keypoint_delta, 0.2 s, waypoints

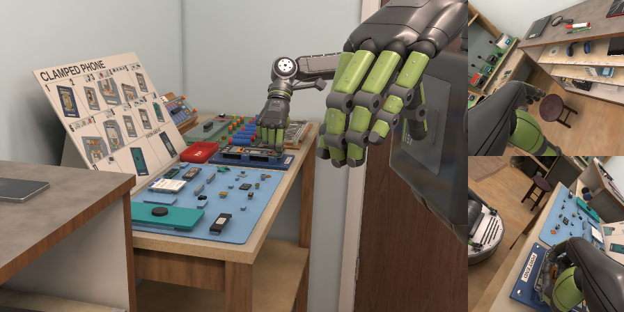R 116 365 1227, 1 100 -1, -31 0 -95, 0, tips 17 41 105, 21 50 106, 7 45 63, -10 43 56, -22 42 51. L 128 111 427, 0 100 0, 81 1 59, 96, tips 15 12 123, 21 -106 124, 4 -106 125, -13 -107 122, -28 -104 102. Base. Camera 388, 0 29 96, 100 -1 0

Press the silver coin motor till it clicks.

R500499500501499501501499501t502507498i499495498m500500500r500500500l500500500 L499500501501499500501499500 B500500500
